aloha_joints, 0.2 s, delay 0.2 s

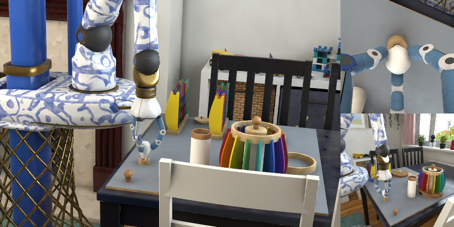R joints 32 27 -7 144 20 9 -139, 273 -168 66, 0 0 -100, 16 99 0, 32, tips 0 -22 147, 21 12 147, -21 12 147. Torso joints 524. Base. Camera 632 -1666 640, -18 94 -29, 98 20 4
[0.563, 0.475, -0.115, 2.515, 0.353, 0.164, -2.421, 0.22, 0.000, -0.022, 0.147, 0.021, 0.012, 0.147, -0.021, 0.012, 0.147, 0.524, 0.000, 0.000, 0.000]

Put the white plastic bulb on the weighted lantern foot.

[0.509, 0.416, -0.162, 2.521, 0.323, 0.220, -2.399, 0.10, 0.000, -0.008, 0.141, 0.005, 0.002, 0.139, -0.004, 0.003, 0.139, 0.524, 0.000, 0.000, 0.000]
